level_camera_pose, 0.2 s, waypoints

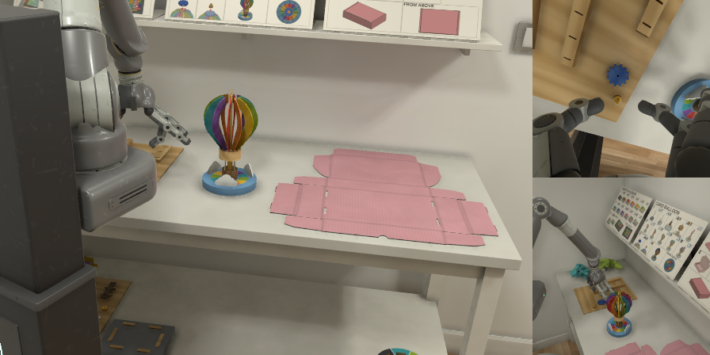R -317 557 1421, 6 100 4, 97 -6 23, 54, tips 0 -40 163, 30 125 156, 0 38 165, -30 125 157. Base. Camera 666, 2 41 91, 100 -5 0
R421639605506600504597494523054t500500500i500500500m500500500r500500500 B500500500

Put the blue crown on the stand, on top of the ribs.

R418652611501600500597499524055t500499501i500499500
